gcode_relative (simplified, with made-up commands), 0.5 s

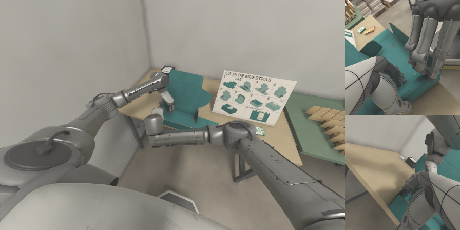R 520 268 859, 22 7 -97, 92 31 23, 104, tips 9 -8 134, 24 114 134, 7 110 135, -12 111 132. L 643 270 829, -4 26 -96, 13 96 25, 42, tips 14 -22 134, 25 -79 135, 7 -81 135, -11 -75 131. Base. Camera 127 28 1438, 61 22 -76, 33 -94 0

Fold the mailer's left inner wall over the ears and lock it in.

T1 G91 G1 X4.0 Y1.4 Z15.9 A1.0 B-1.0 C-0.9 S97.0
T1 M100 (thumb) 0.7 3.0 -0.6
T1 M100 (index) 2.3 -7.1 2.0
T1 M100 (middle) -2.2 -1.9 -0.6
T1 M100 (ring) 0.0 -4.3 -0.6
T2 G91 G1 X0.5 Y-0.5 Z-0.2 A-0.2 B0.1 C0.0 S26.4
T2 M100 (thumb) 0.2 -1.7 0.5
